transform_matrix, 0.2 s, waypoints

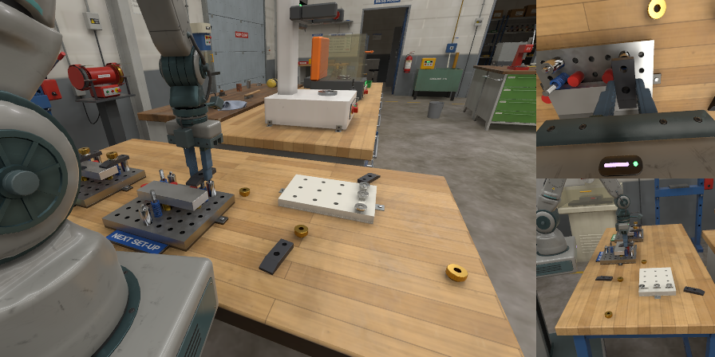R 443 -7 97, 1 0 -100, -26 -97 0, 27. Base. Camera -71 -238 342, 89 13 -44, 13 -99 -3
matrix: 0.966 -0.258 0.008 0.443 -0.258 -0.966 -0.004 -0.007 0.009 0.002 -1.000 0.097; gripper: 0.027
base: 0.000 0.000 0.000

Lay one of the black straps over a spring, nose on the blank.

matrix: 0.966 -0.260 0.005 0.443 -0.260 -0.966 -0.002 -0.008 0.005 0.000 -1.000 0.095; gripper: 0.000
